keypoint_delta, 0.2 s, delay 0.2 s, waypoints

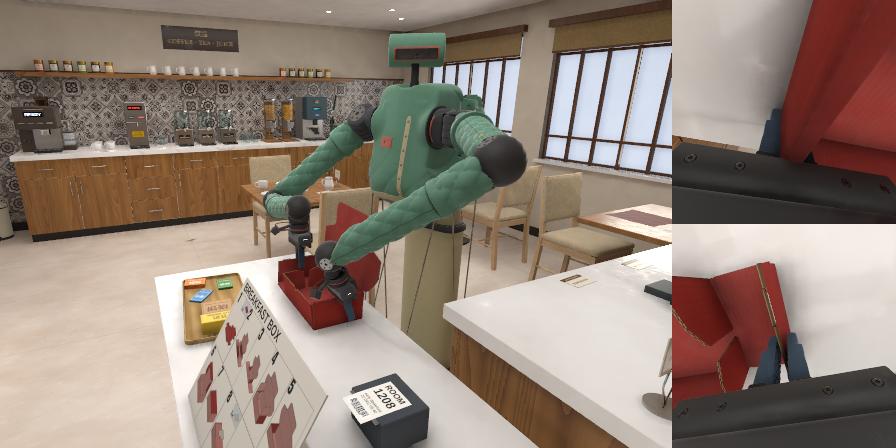R -127 582 1395, 2 100 -4, -43 5 90, 10. L 42 628 1112, 27 95 13, -43 0 90, 9. Base. Camera 1499, 0 29 96, 100 0 0

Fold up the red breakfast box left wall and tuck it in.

R500482499495501513503499496 L498507500510496500506497508 B500500500
